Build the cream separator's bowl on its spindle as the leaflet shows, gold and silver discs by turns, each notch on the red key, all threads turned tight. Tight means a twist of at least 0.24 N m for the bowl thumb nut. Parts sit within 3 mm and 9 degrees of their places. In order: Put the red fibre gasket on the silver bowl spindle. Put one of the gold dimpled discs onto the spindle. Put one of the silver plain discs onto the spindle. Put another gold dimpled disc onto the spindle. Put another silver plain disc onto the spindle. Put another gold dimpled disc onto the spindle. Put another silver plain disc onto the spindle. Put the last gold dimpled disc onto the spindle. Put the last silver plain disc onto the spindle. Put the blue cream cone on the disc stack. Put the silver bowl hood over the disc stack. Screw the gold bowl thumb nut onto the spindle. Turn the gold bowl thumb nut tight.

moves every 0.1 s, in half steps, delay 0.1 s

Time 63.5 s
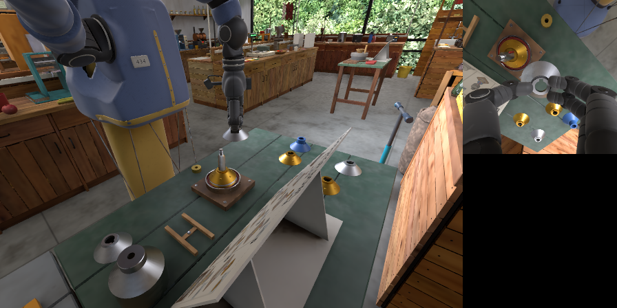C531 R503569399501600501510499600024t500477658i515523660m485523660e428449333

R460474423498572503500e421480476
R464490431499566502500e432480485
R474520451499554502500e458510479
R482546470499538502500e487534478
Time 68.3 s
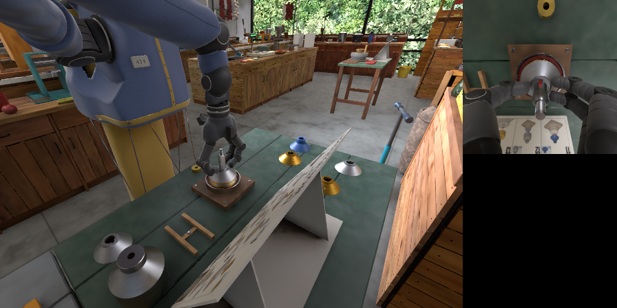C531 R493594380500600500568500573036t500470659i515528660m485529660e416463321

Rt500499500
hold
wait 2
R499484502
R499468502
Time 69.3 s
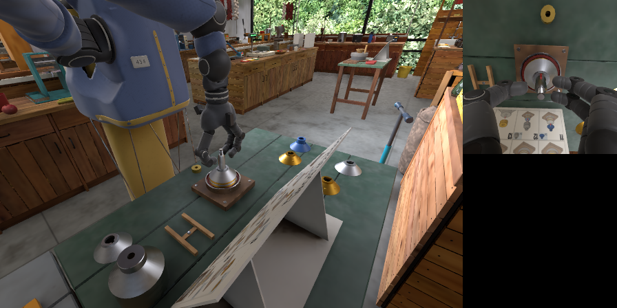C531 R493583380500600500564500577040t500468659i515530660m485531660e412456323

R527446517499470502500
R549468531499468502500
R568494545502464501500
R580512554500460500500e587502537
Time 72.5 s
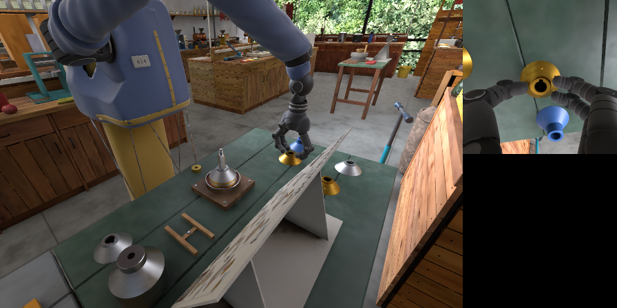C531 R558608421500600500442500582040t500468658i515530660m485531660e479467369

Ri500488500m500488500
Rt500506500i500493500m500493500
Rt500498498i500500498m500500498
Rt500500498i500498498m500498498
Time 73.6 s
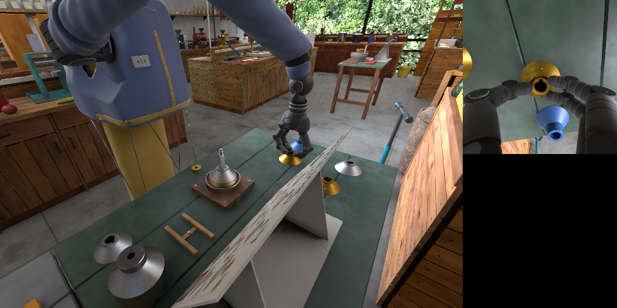C531 R558608421500600500442500582024t500476658i515522660m485522660e479467369

R499476502
R497452500500504500500e488472499
R490430497500510500500e479458495
R471418486500524500500e462456474
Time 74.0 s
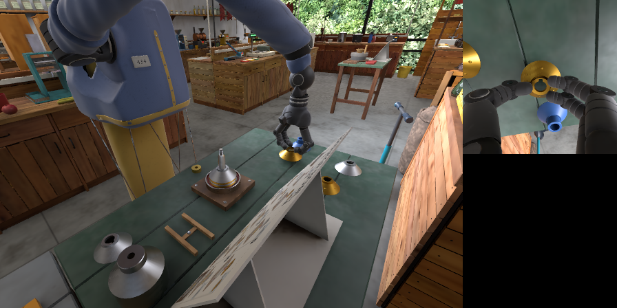C531 R558601420500600500444500583024t500476659i515522660m485522660e477463369

R451420472500538500500e446460455
R434434459499544502500
R423446453500546503500
R418454450500546503500
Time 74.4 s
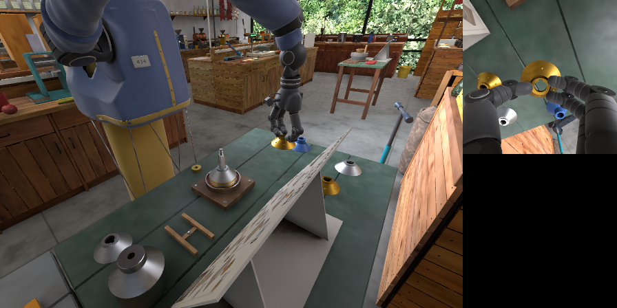C531 R546585413501600500470501595024t500476659i515522660m485522660e465453360

R415458450499546502500e421486435
R413462449499546502500e418484440
R413460449500546503500e414486442
R413460449500546503500e413490443
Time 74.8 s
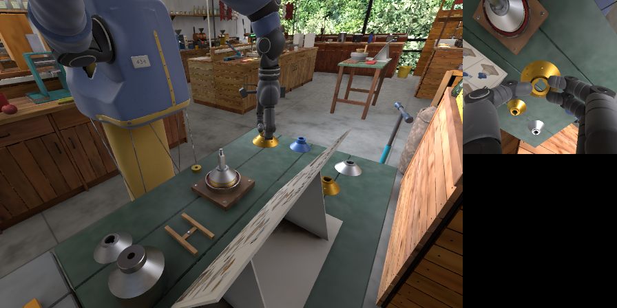C531 R527576401501600500505500600024t500476659i515522660m485522660e447449345

R413460449500546503500e410492447
R415460447500546503500e405492450
R415464450500546503500e406494456
R418472452500544503500e410500461
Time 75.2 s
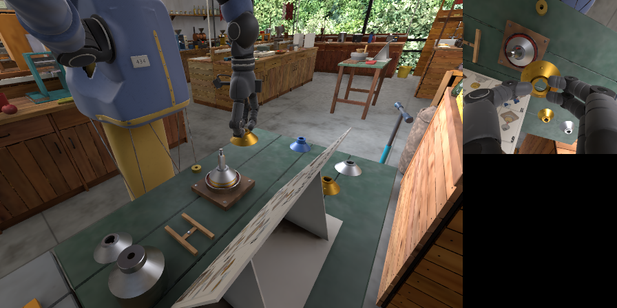C531 R508568389501600500539499592024t500476659i515522660m485522660e426446333

R426488456500540503500e420510464
R445518467498532503500
R469544482499522502500
R486556495500512503500
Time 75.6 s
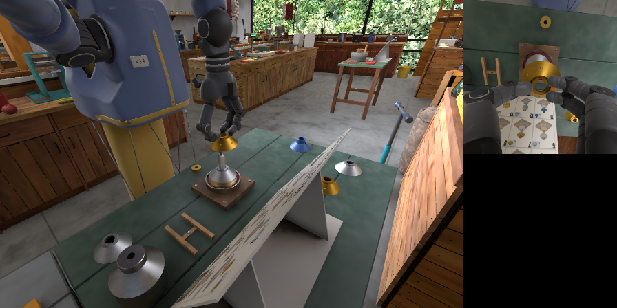C531 R494569381501600500562500578024t500476659i515522660m485522660e409448325

R497548500499504502500
R498536503
R498522503e504514495
R498508503e500506497
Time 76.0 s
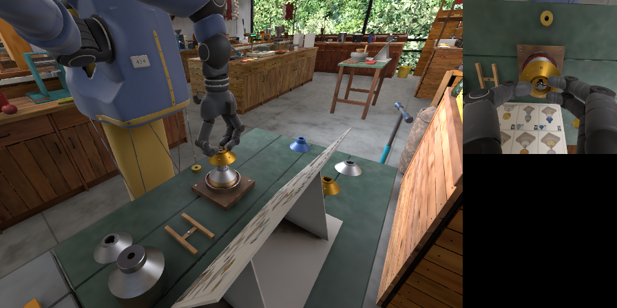C531 R493579380500600500565500576024t500476659i515522660m485522660e410455323

Re497504498
hold
R500498503
hold
hold
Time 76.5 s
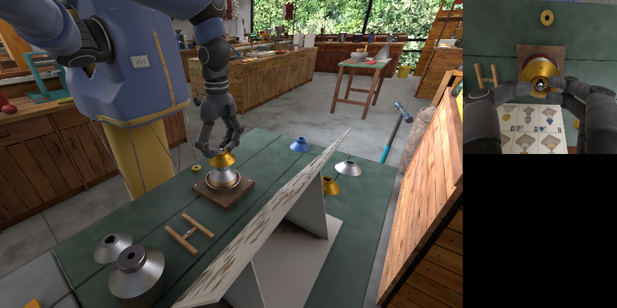C531 R493580380500600500565500576024t500476659i515522660m485522660e411455323

R500498503
R500502503500502500500
R500504503
R500506503
R500506503
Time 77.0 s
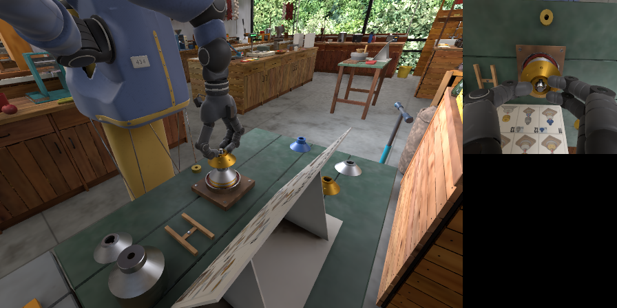C531 R493581380500600500566500575024t500476659i515522660m485522660e411456322

R499508504
R498508503
R499508502
R500508503
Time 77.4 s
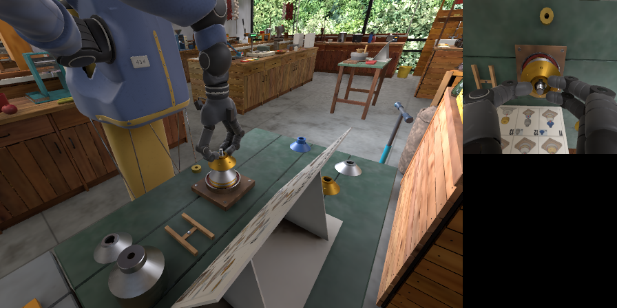C531 R493583380500600500566500575024t500476659i515522660m485522660e412457322

R500508503
R500506503
R500506503
R498506503
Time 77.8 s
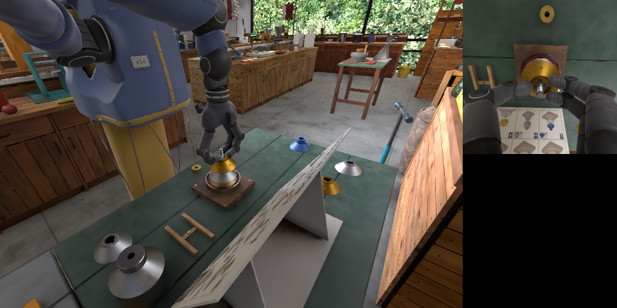C531 R494585380500600500566500575024t500476659i515522660m485522660e413459322

R498508503
R500508503
R500508503
R499508502e501504498
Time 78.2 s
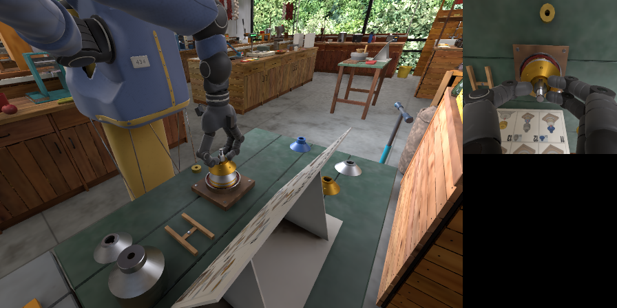C531 R494587380500600500566500575024t500476659i515522660m485522660e413460321

R498508503
R499506504
R500506503
R500508503
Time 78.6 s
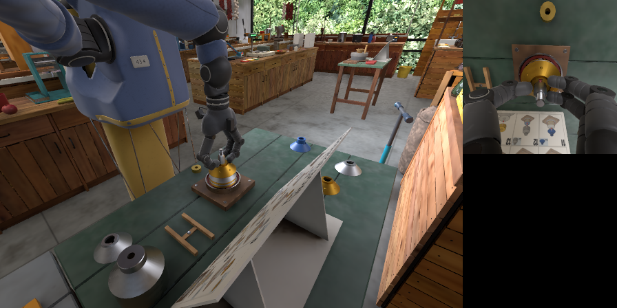C531 R493590380500600500566500575024t500476659i515522660m485522660e414461321

R500508503
R500506503
R498506503
R498504503t500503498i500497499m500498499
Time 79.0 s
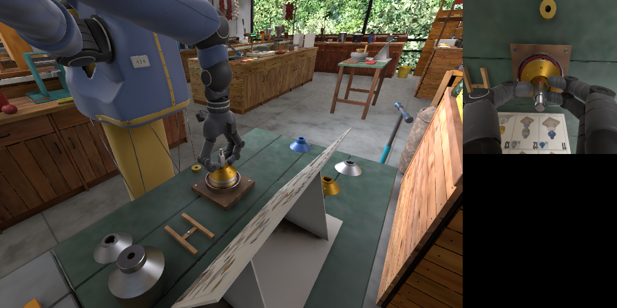C531 R494592380500600500566500575024t500476659i515522660m485522660e415462321

R500500503t500500499i500499500m500499500
Rt500498500i500502500m500502500
Rt500497500i500503500m500503500
Rt500495501i500505500m500505500
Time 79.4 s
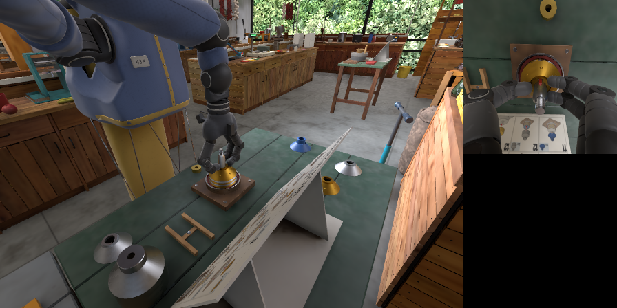C531 R493593380500600500566500575024t500475658i515522660m485522660e415463321

Rt500493500i500508500m500507500
Rm500506500
Rt500497500
hold
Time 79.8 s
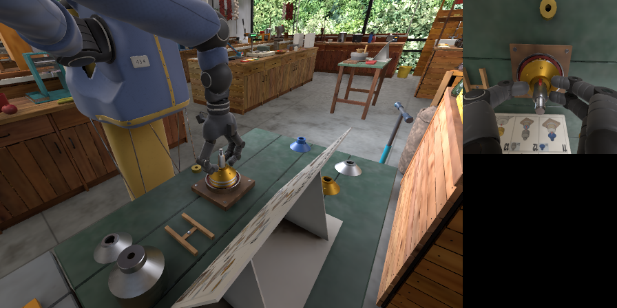C531 R494593380500600500566500575038t500469659i515529660m485529660e415463321

hold
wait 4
R499484502
R499468502500496500500
R499442504500482500500e481466506
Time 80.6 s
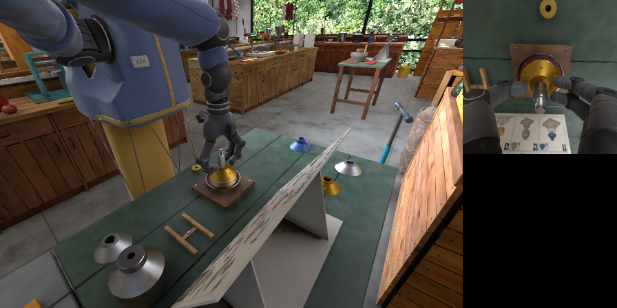C531 R493592380500600500566500575040t500468659i515531660m485530660e415462321

R500424503500466500500e477452511
R497420500500448500500e472450512
R489430495500436500500e466456510
R474450481500432500500
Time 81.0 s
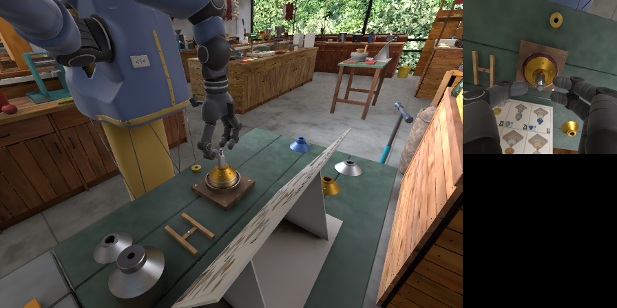C531 R493577380501600500544500590040t500468659i515531660m485530660e409452323

R458470466500430503500
R448492459500430503500
R446506458500430500500e433504483
R444512459500428500500
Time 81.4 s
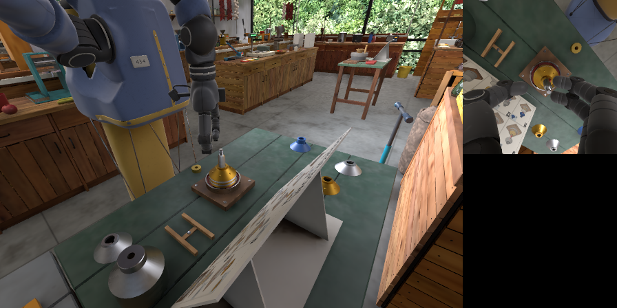C531 R485571373500600500493500600040t500468659i515531660m485530660e397449321

R444514461500428500500
R445514460500428500500
R446514458499428502500e436516485
R444516459497428500500e435514490
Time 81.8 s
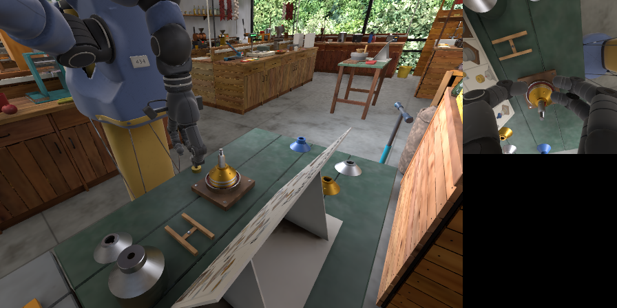C531 R473574363501600501441500581040t500468659i515531660m485530660e381452318

R445516460498428499500e431522489
R445514460500428500500e428526490
R444514459499428502500e430526491
R444514459499428502500e432530492
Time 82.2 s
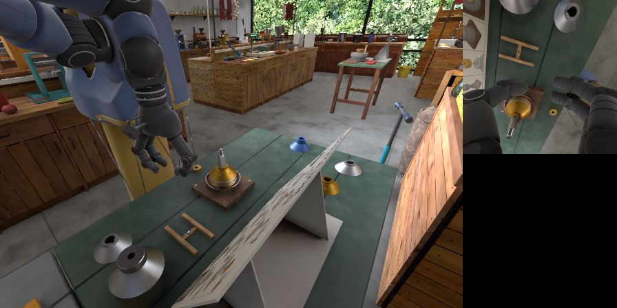C531 R460578353501600501407500537040t500468659i515531660m485530660e366455315

R446514458500426500500e429528495
R446516458500428500500e428530497
R444514459499428502500e428534497
R444514459497428500500e430536501
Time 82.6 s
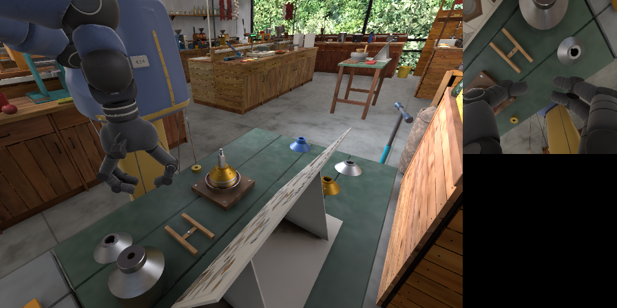C531 R448582343500600501402501482040t500468659i515531660m485530660e350461314

R445518460498428499500e430536504
R447522461500428500500
R448528462499430502500e438558499
R455540467499444502500e445570497
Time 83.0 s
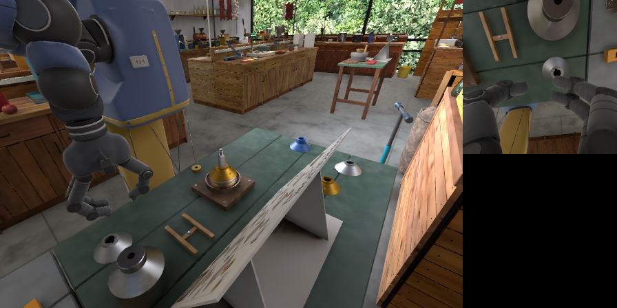C531 R436587334501600501426501433040t500468659i515531660m485530660e334469315

R463546473499462502500
R479538487497480500500
R492526497e492528497
R499510502
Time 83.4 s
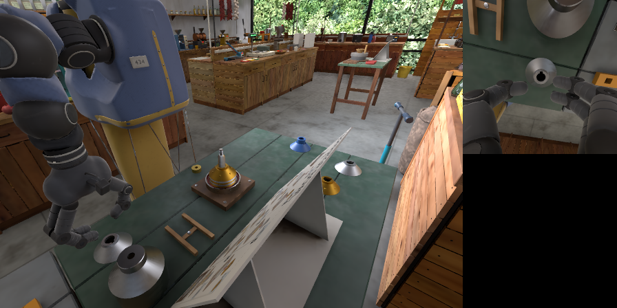C531 R428596328500600500451500413040t500468659i515531660m485530660e326480315

hold
hold
hold
hold
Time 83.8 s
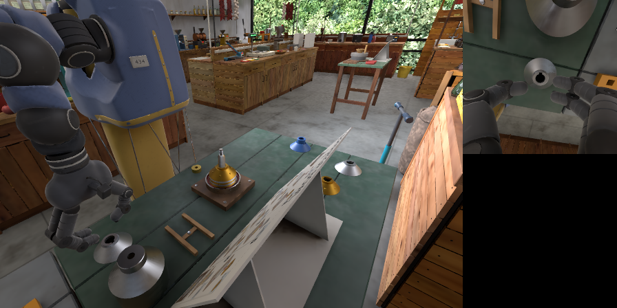C531 R428598327500600500451500413040t500468659i515531660m485530660e326482314

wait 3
R502496504
hold
R500498503
hold
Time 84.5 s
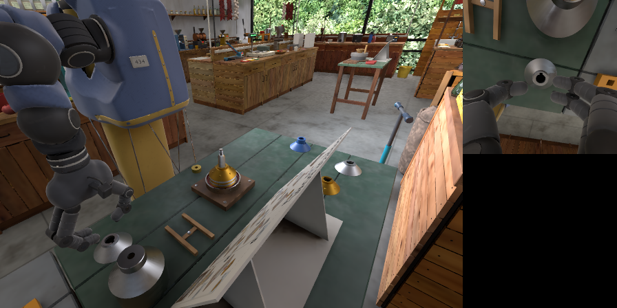C531 R428598327500600500451500413040t500468659i515531660m485530660e326482314

R499504502
R500516503
R500528503500502500500
R500538503e502532494
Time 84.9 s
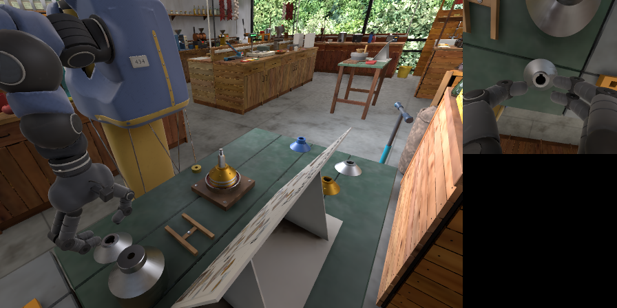C531 R428601327500600500450500413040t500468659i515531660m485530660e327483314

R499536504500502500500e495540494
R498524503e492526497
R498510503e493512500
Re494504501
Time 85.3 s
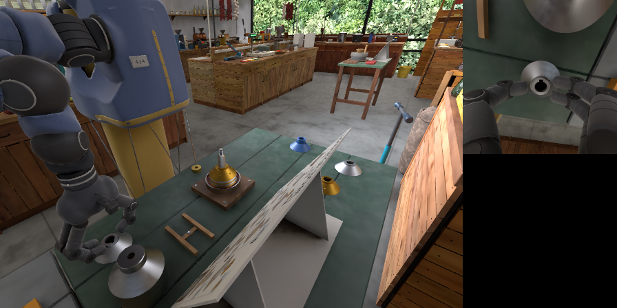C531 R428608327500600500449500414040t500468659i515531660m485530660e328488313

hold
hold
R500498503t500511500i500491500m500491500
Rt500514500i500488500m500488500
Ri500488500m500488500
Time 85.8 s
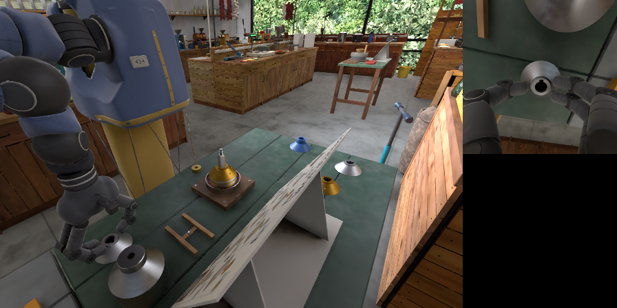C531 R428608328500600500449500414038t500470659i515530660m485529660e328488313

Rt500500499i500499499m500499499
Rt500499498i500501498m500500498
Rt500500497i500500497m500499497
Rt500503499i500498499m500497499
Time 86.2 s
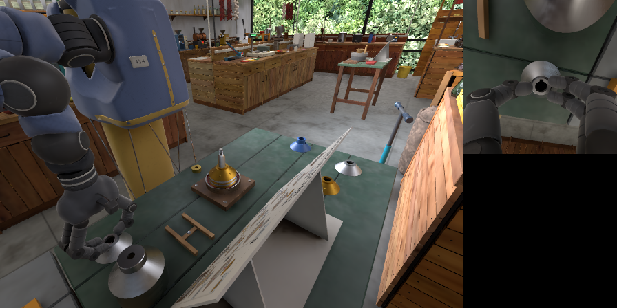C531 R428608328500600500449500414025t500476659i515523660m485524660e328488313

R500496503t500504499i500497499m500497499
Rm500496499
Ri500496499
Rt500504498m500495498
R500492503t500505498i500495498
R500484503
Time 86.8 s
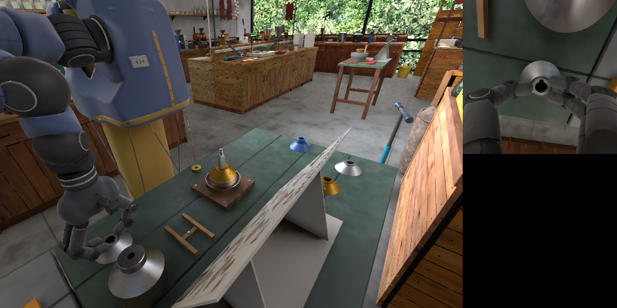C531 R428608327500600500449500414024t500477658i515523660m485524660e328488313

R502466504500504500500m500494498
R506444509500512500500
R517434517500530500500
R529436524500552500500e523466499
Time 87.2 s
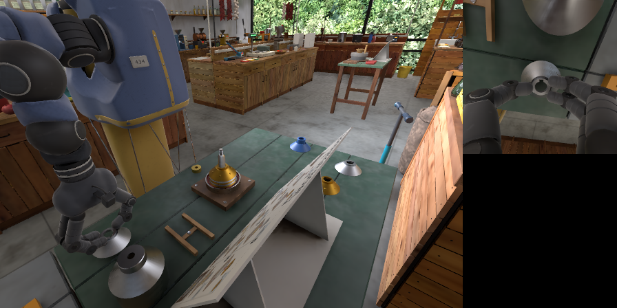C531 R429601328500600500446500416024t500477658i515523660m485523660e327487313

R541444532499566502500
R546452539499572502500
R548462543502572501500
R548468543500572500500e554470495
